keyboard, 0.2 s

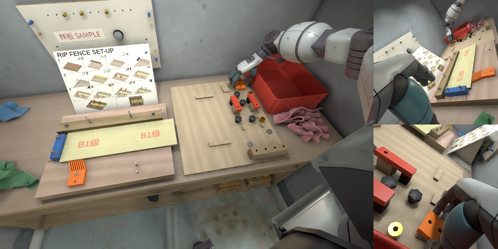R 310 615 741, -2 100 0, -98 -2 -17, 49, tips 21 25 153, 30 97 155, 6 93 153. L -711 415 188, 26 94 23, -71 35 -62, 119, tips 21 14 152, 30 -130 154, 6 -130 154. Base. Head -27 54. Camera 656, 0 81 59, 100 0 0

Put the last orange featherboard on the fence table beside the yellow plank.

R> d2 x15
